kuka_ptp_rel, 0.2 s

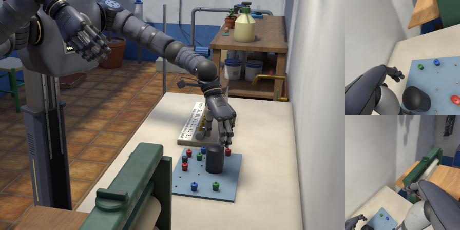R joints 69 62 -31 124 -115 91 -74, 528 -252 448, 43 61 -67, 76 -65 -11, 96, tips 15 -12 123, 21 106 124, 4 106 125, -13 107 122, -28 104 102. L joints 66 14 -64 59 51 -58 16, 711 45 122, 0 0 -100, -90 44 0, 80, tips 15 1 125, 24 -94 126, 7 -94 125, -10 -40 66, -21 -39 60. Torso joints 784. Base. Camera 1359 -1049 696, -56 74 -36, 80 61 1

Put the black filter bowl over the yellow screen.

R: PTP_REL {A1 0.07, A2 -0.09, A3 -0.06, A4 0.00, A5 -0.05, A6 0.08, A7 0.03}
L: PTP_REL {A1 -1.24, A2 -0.51, A3 -0.19, A4 -1.44, A5 -0.54, A6 1.81, A7 -0.57}
